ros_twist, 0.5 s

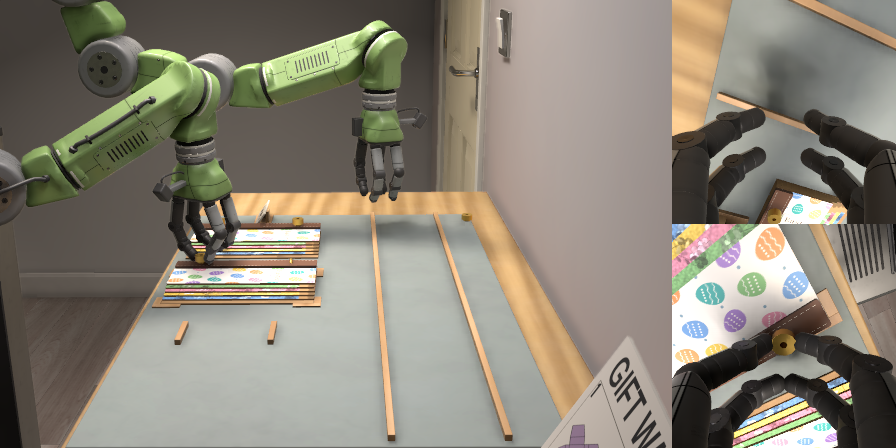R 367 -15 850, 3 9 -100, -93 36 0, 14, tips 18 -15 146, 18 15 146, -18 7 143, -18 -7 143. L 598 252 884, 0 0 -100, 50 -87 0, 30, tips 18 23 147, 18 -23 147, -18 -23 147, -18 23 146. Base. Camera 814 -1230 1289, -19 94 -30, 98 19 -1

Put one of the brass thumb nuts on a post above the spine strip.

right_twist: {linear: {x: 0.018, y: -0.026, z: -0.001}, angular: {x: 0.00, y: 0.00, z: -2.06}}
right_gripper: {position: 0.000}
right_thumb: {thumb_x: 0.000, thumb_y: 0.000, thumb_z: 0.000}
right_index: {index_x: 0.000, index_y: 0.000, index_z: 0.000}
right_middle: {middle_x: 0.000, middle_y: 0.000, middle_z: 0.000}
right_ring: {ring_x: 0.000, ring_y: 0.000, ring_z: 0.000}
left_twist: {linear: {x: 0.000, y: 0.000, z: 0.000}, angular: {x: 0.00, y: 0.00, z: 0.00}}
left_gripper: {position: 0.030}
left_thumb: {thumb_x: 0.000, thumb_y: 0.000, thumb_z: 0.000}
left_index: {index_x: 0.000, index_y: 0.000, index_z: 0.000}
left_middle: {middle_x: 0.000, middle_y: 0.000, middle_z: 0.000}
left_ring: {ring_x: 0.000, ring_y: 0.000, ring_z: 0.000}
cmd_vel: {linear: {x: 0.000, y: 0.000}, angular: {z: 0.000}}
